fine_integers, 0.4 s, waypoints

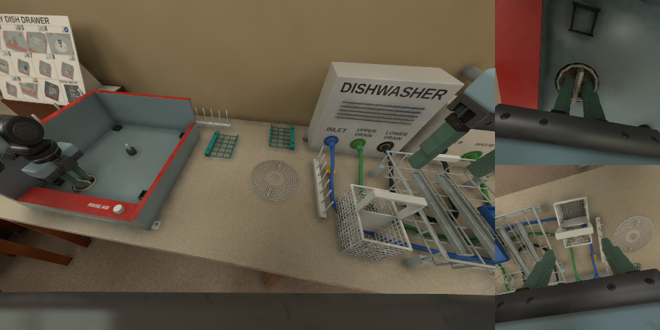R 365 -305 310, 1 1 -100, 17 99 1, 74. L 511 549 49, 0 0 -100, 98 -17 0, 18. Base. Camera 201 0 498, 65 0 -76, 0 -100 0
36550,-30475,30964,2676,31252,193,7400,51066,54929,4885,24066,20178,53,1772,0,0,0

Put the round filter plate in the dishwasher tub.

36551,-30473,30963,2676,31252,193,7400,50968,53603,7840,25061,18930,42,1772,-18,17,-2
